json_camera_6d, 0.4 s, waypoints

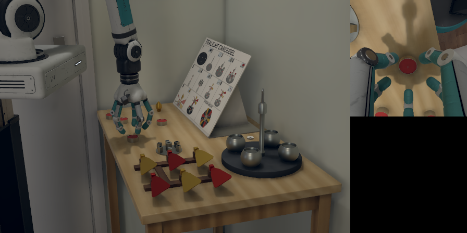R -141 33 1605, 2 95 31, -52 -25 82, 65, tips 0 -40 147, 38 -12 147, 24 33 146, -24 33 146, -39 -13 146. Base. Camera 1357, -3 -95 -31
{"arm": {"position": [-0.141, 0.033, 1.605], "rotation": [-0.855, 0.178, -0.487, -0.518, -0.254, 0.817], "gripper": 0.065, "thumb": [0.000, -0.040, 0.147], "index": [0.038, -0.012, 0.147], "middle": [0.024, 0.033, 0.146], "ring": [-0.024, 0.033, 0.146], "little": [-0.039, -0.013, 0.146]}, "base": [0.000, 0.000, 0.000]}

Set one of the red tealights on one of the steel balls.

{"arm": {"position": [-0.141, 0.062, 1.614], "rotation": [-0.855, 0.178, -0.487, -0.518, -0.254, 0.817], "gripper": 0.051, "thumb": [0.000, -0.033, 0.146], "index": [0.030, -0.010, 0.146], "middle": [0.020, 0.027, 0.146], "ring": [-0.019, 0.027, 0.145], "little": [-0.032, -0.010, 0.145]}, "base": [0.000, 0.000, 0.000]}
